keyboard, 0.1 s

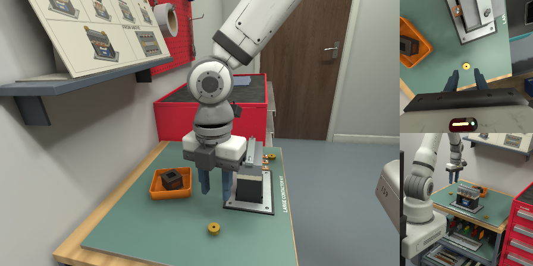R 13 284 351, 0 100 1, 87 0 -49, 37. Base. Camera 1199, -3 40 92, 100 7 0

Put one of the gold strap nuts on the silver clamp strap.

> a2 f17 s2
